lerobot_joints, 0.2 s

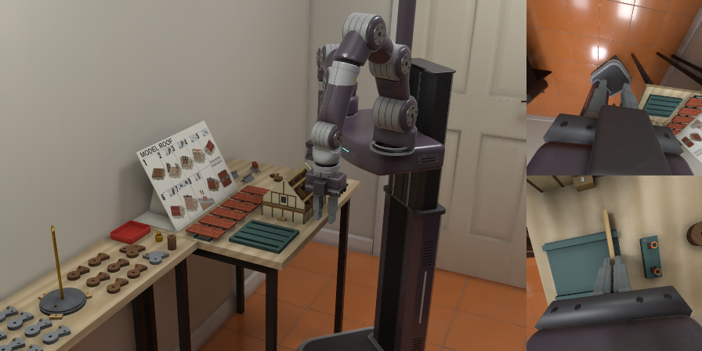R joints 106 69 21 94 35 21 -6, 36 -438 22, 29 28 -91, 71 -71 0, 7. L joints 30 18 26 114 0 25 13, 330 345 259, -3 -2 -100, 68 -73 -1, 28. Torso joints 853. Base. Camera 916 1660 948, -28 -88 -37, -95 30 0
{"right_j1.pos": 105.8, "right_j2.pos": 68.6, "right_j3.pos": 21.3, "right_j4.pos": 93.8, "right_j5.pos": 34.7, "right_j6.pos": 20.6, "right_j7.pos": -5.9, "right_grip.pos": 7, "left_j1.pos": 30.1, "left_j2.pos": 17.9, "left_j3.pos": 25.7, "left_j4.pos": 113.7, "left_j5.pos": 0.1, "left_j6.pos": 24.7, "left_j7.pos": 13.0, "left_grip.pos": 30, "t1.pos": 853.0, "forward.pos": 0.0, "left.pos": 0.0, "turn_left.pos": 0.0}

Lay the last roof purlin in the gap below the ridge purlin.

{"right_j1.pos": 105.9, "right_j2.pos": 68.5, "right_j3.pos": 21.2, "right_j4.pos": 94.0, "right_j5.pos": 34.4, "right_j6.pos": 20.7, "right_j7.pos": -5.8, "right_grip.pos": 0, "left_j1.pos": 30.1, "left_j2.pos": 17.9, "left_j3.pos": 25.7, "left_j4.pos": 113.7, "left_j5.pos": 0.1, "left_j6.pos": 24.7, "left_j7.pos": 13.0, "left_grip.pos": 30, "t1.pos": 853.0, "forward.pos": 0.0, "left.pos": 0.0, "turn_left.pos": 0.0}
